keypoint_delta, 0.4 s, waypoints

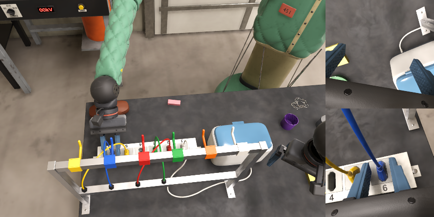R -149 775 327, 8 71 -70, -99 0 -11, 32. L 372 668 227, 0 100 0, -84 0 54, 110. Camera 836, 2 84 54, 100 -2 0

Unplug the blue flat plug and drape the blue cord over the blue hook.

R500500499469500496532499503 L500500500499499500499499500
